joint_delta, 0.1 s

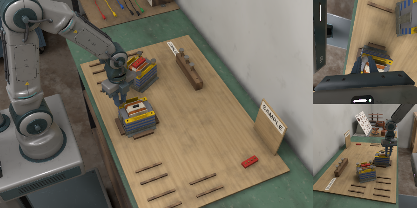R joints -7 5 -1 139 0 36 77, 366 36 118, 0 0 -100, 94 35 0, 20. Torso joints 457. Base. Camera 143 -849 1138, 25 61 -76, 92 -39 -1

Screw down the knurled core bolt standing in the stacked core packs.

R474500474499502503822492 B500500500
